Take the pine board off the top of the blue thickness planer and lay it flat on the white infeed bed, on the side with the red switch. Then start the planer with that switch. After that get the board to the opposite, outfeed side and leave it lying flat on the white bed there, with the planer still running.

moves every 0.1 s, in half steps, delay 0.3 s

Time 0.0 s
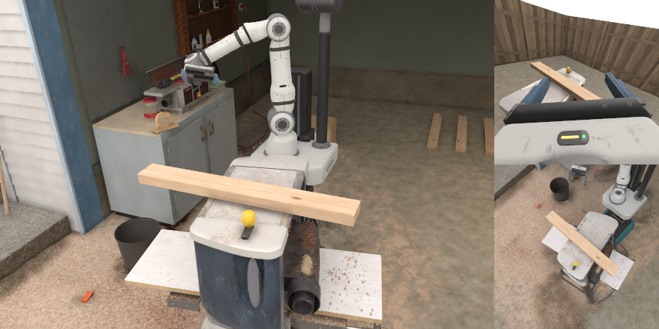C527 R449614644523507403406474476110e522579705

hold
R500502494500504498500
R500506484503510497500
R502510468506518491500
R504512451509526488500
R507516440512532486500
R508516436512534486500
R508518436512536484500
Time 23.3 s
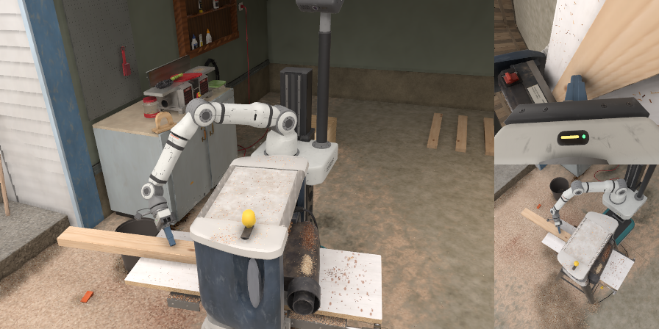C527 R412757587538566435465575556000e442649656

R538476489
R525448492
R524438494
R522452495
R509476498
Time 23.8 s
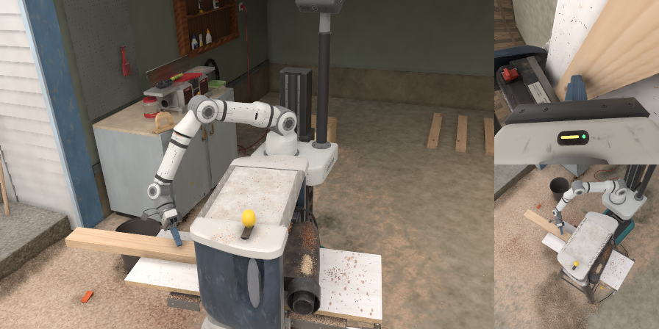C527 R419754585538567436466575557000e445644654

hold
R502498500
hold
R500500500
hold
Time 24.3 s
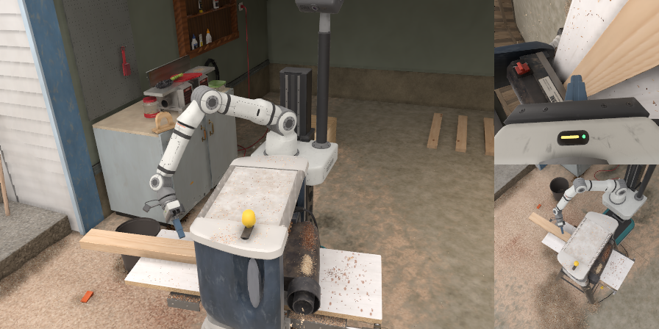C527 R423746584538567436465574557000e449635654

hold
hold
hold
hold
hold
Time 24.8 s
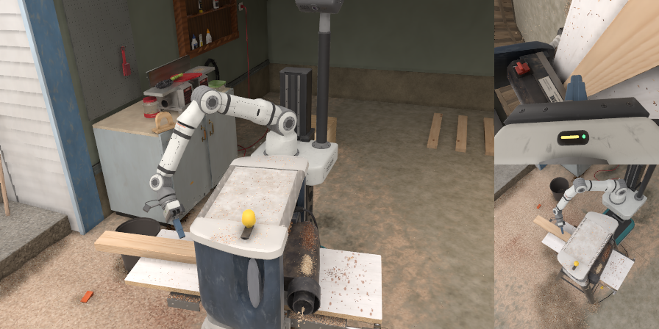C527 R423746584538567436465574557000e449635654

hold
hold
hold
hold
hold
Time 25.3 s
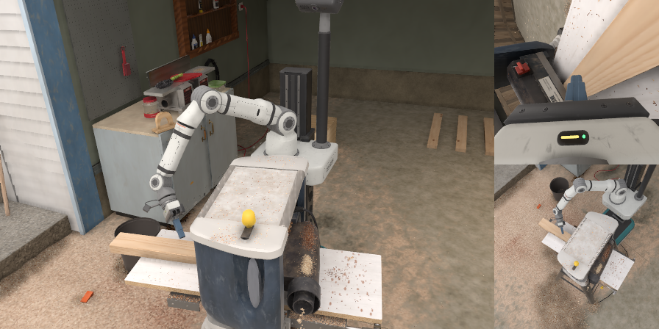C527 R423746584538567436465574557000e449635654

hold
hold
hold
hold
hold
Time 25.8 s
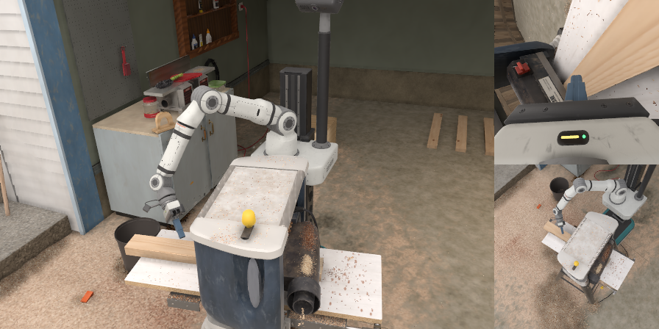C527 R423746584538567436465574557000e449635654

hold
hold
hold
hold
hold
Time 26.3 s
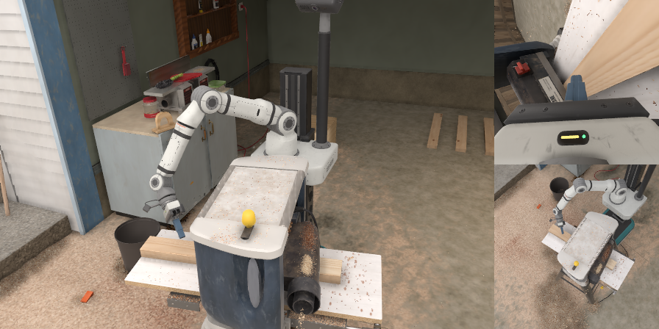C527 R423746584538567436465574557000e449635654

hold
hold
hold
hold
hold
